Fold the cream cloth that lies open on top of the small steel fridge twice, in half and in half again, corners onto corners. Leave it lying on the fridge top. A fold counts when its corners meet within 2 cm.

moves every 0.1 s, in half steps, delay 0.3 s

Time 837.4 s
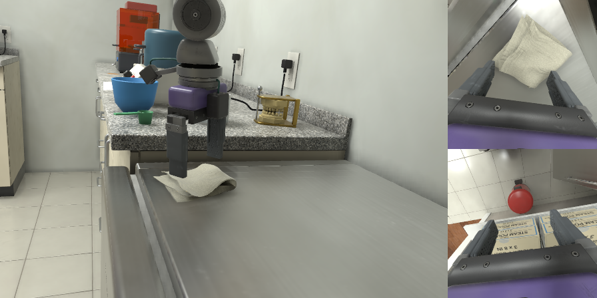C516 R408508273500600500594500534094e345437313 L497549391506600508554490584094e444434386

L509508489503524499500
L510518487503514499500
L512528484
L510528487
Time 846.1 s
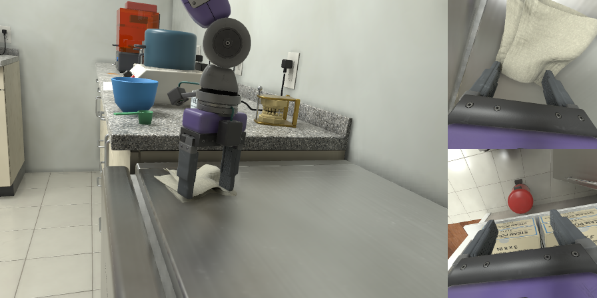C516 R408508273500600500594500534094e345437313 L501558385496600497575504566075e455442385

L496458502500498500500
L495462504501486498500
L494476506501474498500
L494484506500468500500
L492486509502466501500
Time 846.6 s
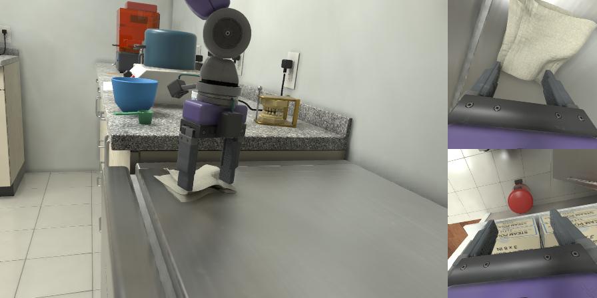C516 R408508273500600500594500534094e345437313 L501554386497600497574504567075e452440386

L490486513503466499500
L487490513501466498500
L489492514501464498500
L489494514503464499500
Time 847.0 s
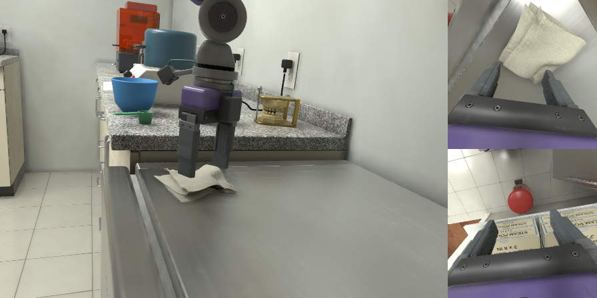C516 R408508273500600500594500534094e345437313 L499549387498600498557503582075e448437387

L487496513503466499500
L486498515502466501500
L486500515500468500500
L490500513501472498500
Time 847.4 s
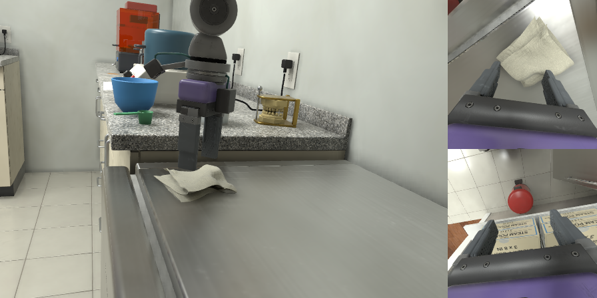C516 R408508273500600500594500534094e345437313 L497547390499600499533502594075e445435388

L494500510503478499500
L494500506502484501500
L496500502
hold
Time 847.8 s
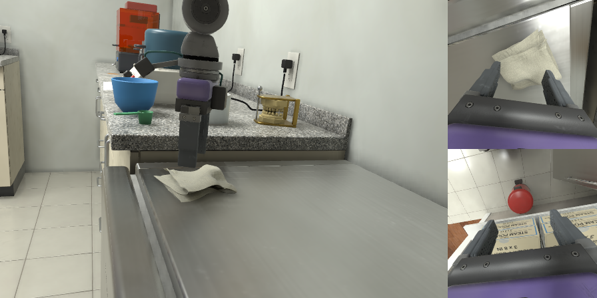C516 R408508273500600500594500534094e345437313 L494547394500600500507500600075e443433389

hold
L490502508503512499465
L479504518507526497500
L473504521508530498500
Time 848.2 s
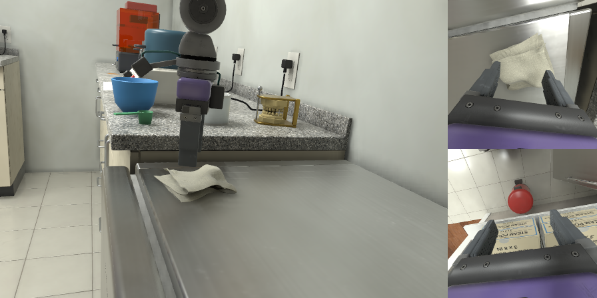C516 R408508273500600500594500534094e345437313 L493547394500600500502500600075e443433389

L474506519508530498500
L477508518508532498500
L476510520508530498500
L476514520508526498500
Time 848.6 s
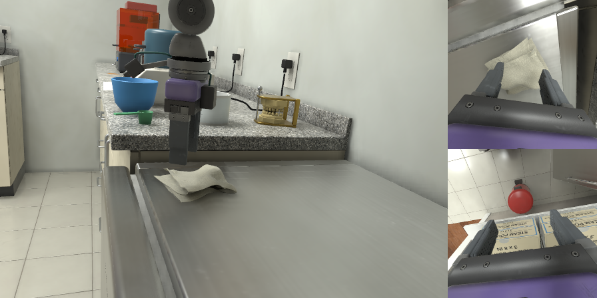C516 R408508273500600500594500534094e345437313 L489548397501600504517496598057e440432390

L475520517506520499500
L480528513503510499500
L487532509
L494528506502500501500
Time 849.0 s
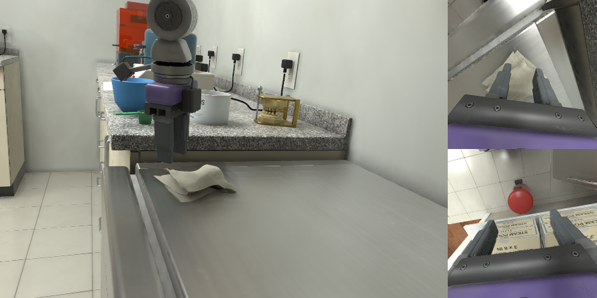C516 R408508273500600500594500534094e345437313 L484550402505599510539489592040e438431391

L498522503
L500512500
hold
hold
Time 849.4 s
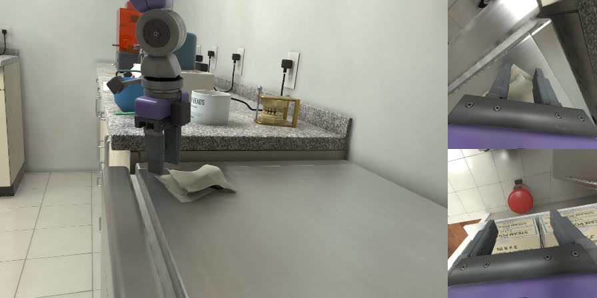C516 R408508273500600500594500534094e345437313 L481556404505599511543488589040e442433390

hold
L500500500
L500502500
hold
L500502500
L500502500
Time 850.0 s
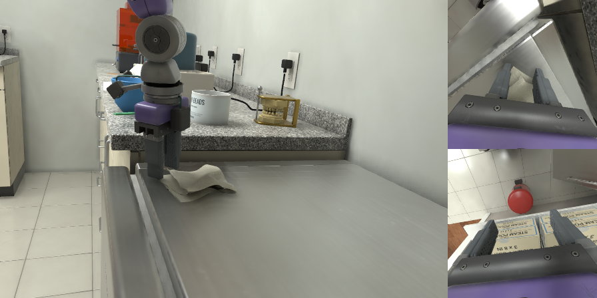C516 R408508273500600500594500534094e345437313 L481558404505599511543488589040e443434390

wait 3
L499502502
hold
L500502500
hold
